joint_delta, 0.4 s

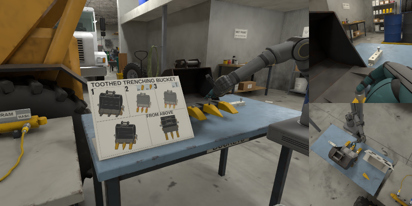R joints -73 38 -12 88 125 -76 6, 431 335 135, 77 13 -62, 17 -99 1, 18, tips 13 18 104, 13 61 105, 5 36 62. Torso joints 524. Base. Camera -302 1037 378, 86 -43 -27, -45 -89 0

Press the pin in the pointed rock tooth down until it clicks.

R502524503501497514522499t500500500i500500500m500500500 B500500500
